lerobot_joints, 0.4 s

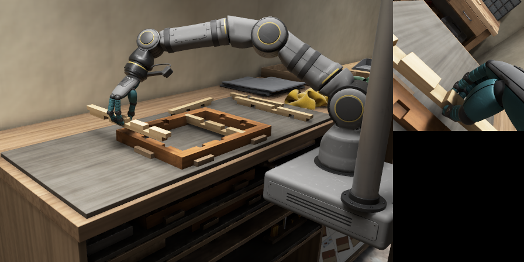R joints -15 51 27 54 13 60 -66, 510 355 90, 0 0 -100, -2 100 0, 15, tips 13 24 105, 18 51 106, 4 52 105. Torso joints 481. Base. Camera -354 953 415, 67 -67 -32, -70 -71 2
{"j1.pos": -14.6, "j2.pos": 50.5, "j3.pos": 27.4, "j4.pos": 54.4, "j5.pos": 12.9, "j6.pos": 60.3, "j7.pos": -66.4, "grip.pos": 19, "thumb_x.pos": 12.9, "thumb_y.pos": 24.3, "thumb_z.pos": 104.7, "index_x.pos": 18.0, "index_y.pos": 51.1, "index_z.pos": 106.0, "middle_x.pos": 3.9, "middle_y.pos": 52.5, "middle_z.pos": 105.2, "t1.pos": 481.1, "forward.pos": 0.0, "left.pos": 0.0, "turn_left.pos": 0.0}

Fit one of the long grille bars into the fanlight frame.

{"j1.pos": -11.5, "j2.pos": 40.8, "j3.pos": 26.5, "j4.pos": 70.0, "j5.pos": 15.0, "j6.pos": 50.7, "j7.pos": -60.8, "grip.pos": 0, "thumb_x.pos": 15.5, "thumb_y.pos": 42.2, "thumb_z.pos": 98.7, "index_x.pos": 17.1, "index_y.pos": 38.5, "index_z.pos": 101.5, "middle_x.pos": 3.2, "middle_y.pos": 48.1, "middle_z.pos": 103.2, "t1.pos": 481.2, "forward.pos": 0.0, "left.pos": -0.1, "turn_left.pos": 0.0}
